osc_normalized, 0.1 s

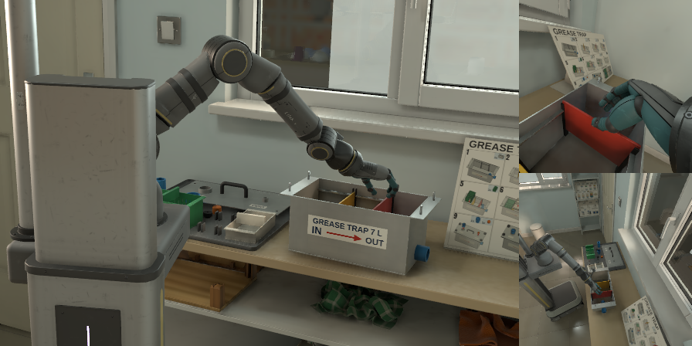R 375 -529 173, 53 -24 -82, -23 -96 13, 23, tips 13 22 105, 18 57 105, 3 58 106. Base. Camera -1311 -408 692, 96 10 -28, 11 -99 3

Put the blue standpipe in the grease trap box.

[0.052, 0.109, 0.038, -0.049, 0.019, 0.068, -0.17, 0.000, -0.024, 0.000, 0.000, 0.019, -0.005, 0.000, 0.025, 0.000, 0.000, 0.000, 0.000]
